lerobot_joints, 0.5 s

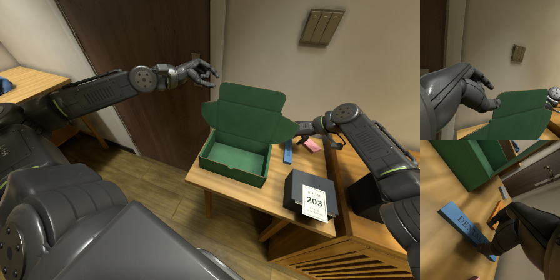R joints 75 9 -68 41 99 -69 -84, 651 -7 48, 25 5 -97, -21 98 0, 27, tips 13 12 105, 12 66 106, 5 37 63, -8 34 56, -18 33 50. L joints -44 86 50 120 112 -13 31, 508 279 289, 38 -80 -45, -89 -18 -43, 13, tips 13 -21 105, 13 -57 106, 5 -37 63, -8 -34 56, -18 -33 51. Torso joints 637. Base. Camera 121 45 506, 57 37 -73, 54 -84 0
{"right_j1.pos": 75.2, "right_j2.pos": 8.6, "right_j3.pos": -68.2, "right_j4.pos": 40.9, "right_j5.pos": 99.4, "right_j6.pos": -69.1, "right_j7.pos": -84.0, "right_grip.pos": 33, "right_thumb_x.pos": 12.7, "right_thumb_y.pos": 11.9, "right_thumb_z.pos": 104.9, "right_index_x.pos": 12.4, "right_index_y.pos": 66.1, "right_index_z.pos": 105.6, "right_middle_x.pos": 5.5, "right_middle_y.pos": 36.7, "right_middle_z.pos": 62.5, "right_ring_x.pos": -8.2, "right_ring_y.pos": 33.6, "right_ring_z.pos": 55.6, "right_little_x.pos": -17.9, "right_little_y.pos": 32.9, "right_little_z.pos": 50.0, "left_j1.pos": -43.8, "left_j2.pos": 86.5, "left_j3.pos": 49.9, "left_j4.pos": 120.3, "left_j5.pos": 111.6, "left_j6.pos": -13.5, "left_j7.pos": 31.0, "left_grip.pos": 16, "left_thumb_x.pos": 12.8, "left_thumb_y.pos": -21.3, "left_thumb_z.pos": 104.7, "left_index_x.pos": 13.2, "left_index_y.pos": -56.9, "left_index_z.pos": 105.5, "left_middle_x.pos": 5.1, "left_middle_y.pos": -36.5, "left_middle_z.pos": 62.9, "left_ring_x.pos": -8.4, "left_ring_y.pos": -33.7, "left_ring_z.pos": 55.9, "left_little_x.pos": -18.1, "left_little_y.pos": -32.8, "left_little_z.pos": 50.5, "t1.pos": 636.7, "forward.pos": 0.0, "left.pos": 0.0, "turn_left.pos": 0.0}

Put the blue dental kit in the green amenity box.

{"right_j1.pos": 73.8, "right_j2.pos": 8.0, "right_j3.pos": -68.0, "right_j4.pos": 39.1, "right_j5.pos": 99.2, "right_j6.pos": -68.2, "right_j7.pos": -86.1, "right_grip.pos": 34, "right_thumb_x.pos": 12.2, "right_thumb_y.pos": 11.9, "right_thumb_z.pos": 105.0, "right_index_x.pos": 12.3, "right_index_y.pos": 66.3, "right_index_z.pos": 105.7, "right_middle_x.pos": 5.5, "right_middle_y.pos": 36.7, "right_middle_z.pos": 62.6, "right_ring_x.pos": -8.3, "right_ring_y.pos": 33.7, "right_ring_z.pos": 54.8, "right_little_x.pos": -17.7, "right_little_y.pos": 32.9, "right_little_z.pos": 50.1, "left_j1.pos": -45.6, "left_j2.pos": 89.9, "left_j3.pos": 48.6, "left_j4.pos": 120.9, "left_j5.pos": 102.8, "left_j6.pos": -9.0, "left_j7.pos": 40.6, "left_grip.pos": 11, "left_thumb_x.pos": 12.8, "left_thumb_y.pos": -23.7, "left_thumb_z.pos": 104.7, "left_index_x.pos": 13.2, "left_index_y.pos": -53.9, "left_index_z.pos": 105.0, "left_middle_x.pos": 5.1, "left_middle_y.pos": -36.5, "left_middle_z.pos": 61.9, "left_ring_x.pos": -8.4, "left_ring_y.pos": -33.7, "left_ring_z.pos": 54.9, "left_little_x.pos": -18.1, "left_little_y.pos": -32.9, "left_little_z.pos": 49.5, "t1.pos": 636.7, "forward.pos": -0.1, "left.pos": -0.1, "turn_left.pos": 0.0}
